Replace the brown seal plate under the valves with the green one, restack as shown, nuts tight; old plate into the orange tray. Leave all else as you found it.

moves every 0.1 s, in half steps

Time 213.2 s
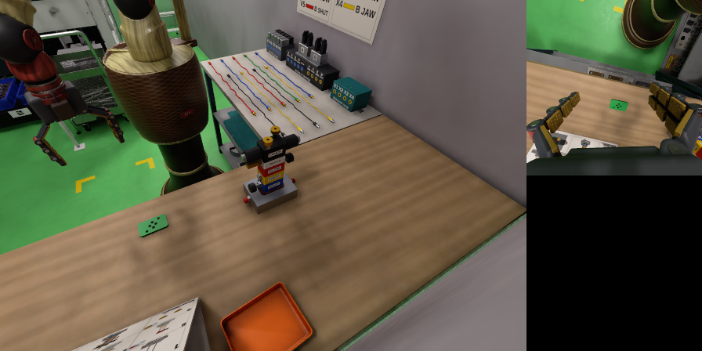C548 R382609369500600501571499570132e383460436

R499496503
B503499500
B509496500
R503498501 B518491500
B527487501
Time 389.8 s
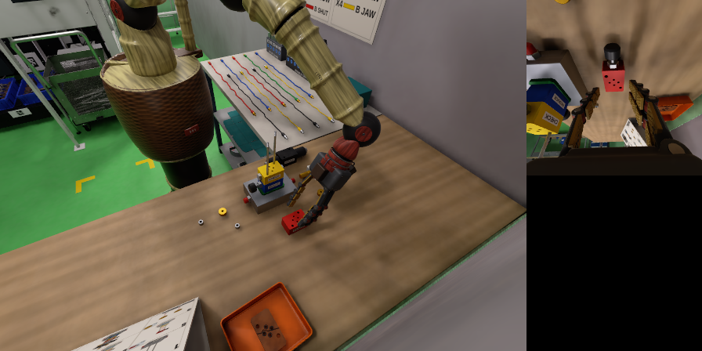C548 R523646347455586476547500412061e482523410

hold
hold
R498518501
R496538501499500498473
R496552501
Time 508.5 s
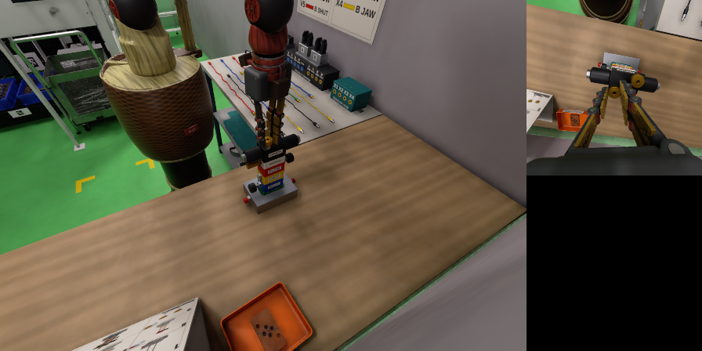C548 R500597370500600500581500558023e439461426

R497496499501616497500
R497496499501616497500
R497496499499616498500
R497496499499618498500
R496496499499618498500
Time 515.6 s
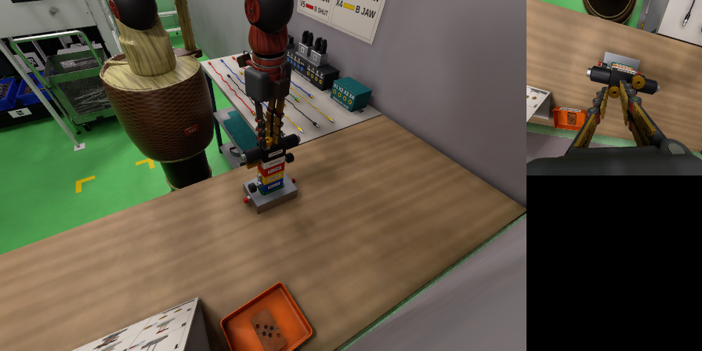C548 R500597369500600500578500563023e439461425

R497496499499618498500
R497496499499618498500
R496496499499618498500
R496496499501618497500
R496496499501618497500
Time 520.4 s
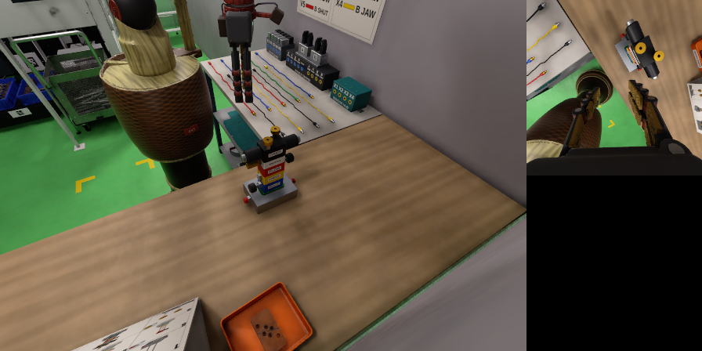C548 R485579398500600500499500400060e417447449

hold
hold
hold
hold
hold
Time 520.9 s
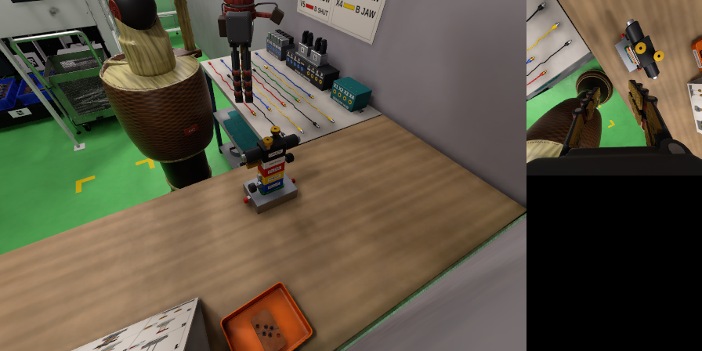C548 R485579398500600500499500400060e417447449

done
